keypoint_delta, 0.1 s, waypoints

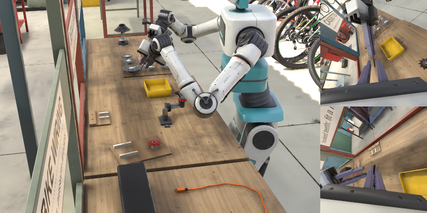R -90 594 1782, -41 65 -64, 14 74 66, 4. L -84 587 1722, -32 59 75, 86 51 -4, 20. Base. Camera 799, -1 42 91, 100 2 0

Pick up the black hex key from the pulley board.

R509495486500514512507507504 L496498483493512486504512493 B500500500
